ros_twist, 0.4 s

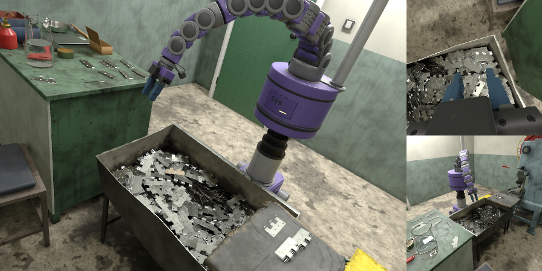R 675 -305 884, 42 -5 -91, -11 -99 0, 40. Base. Camera 1338 458 1344, -71 -49 -50, -66 71 24

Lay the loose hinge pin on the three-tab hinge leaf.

twist: {linear: {x: -0.001, y: -0.008, z: -0.002}, angular: {x: 0.01, y: 0.00, z: 0.00}}
gripper: {position: 0.040}
cmd_vel: {linear: {x: -0.016, y: -0.239}, angular: {z: 0.003}}
